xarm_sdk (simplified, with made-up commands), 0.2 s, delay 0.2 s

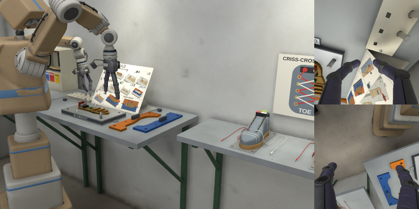R 327 -344 255, 0 0 -100, 0 100 0, 126, tips 0 -74 146, 0 74 147. L 442 415 99, 15 -16 -98, 70 71 -1, 26, tips 0 22 146, 0 -21 147. Base. Camera -139 -1639 593, 45 85 -28, 88 -47 0
right.set_servo_cartesian([327.3, -343.6, 255.4, -180.0, -0.1, 179.9])
right.set_gripper_position(850)
right.move_thumb(0.0, -74.4, 146.1)
right.move_index(0.0, 73.6, 146.7)
left.set_servo_cartesian([442.1, 414.5, 98.9, -179.6, 12.4, 135.4])
left.set_gripper_position(178)
left.move_thumb(0.0, 21.8, 146.0)
left.move_index(0.0, -21.3, 147.0)
base.move(0.0, 0.0, 0.0)

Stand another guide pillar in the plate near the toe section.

right.set_servo_cartesian([327.3, -343.2, 255.4, -180.0, -0.1, 179.9])
left.set_servo_cartesian([458.4, 518.1, 93.1, -180.1, 11.9, 140.8])
left.move_thumb(0.0, 21.6, 145.9)
left.move_index(0.0, -21.7, 147.1)
base.move(-0.1, 0.0, 0.0)
